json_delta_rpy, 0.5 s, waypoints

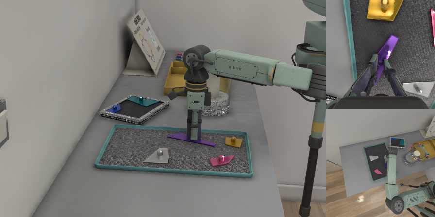R 667 115 30, 0 0 -100, 24 97 0, 13. Base. Camera 1052 1535 661, -18 -92 -35, -98 19 2

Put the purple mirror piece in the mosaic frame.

{"arm": {"position": {"x": 6.8, "y": -20.9, "z": 62.8}, "rotation": {"roll": -0.1, "pitch": -0.1, "yaw": 8.9}, "grip": 0.01}, "base": {"forward": 0.1, "left": -0.1, "turn_left": 0.0}}
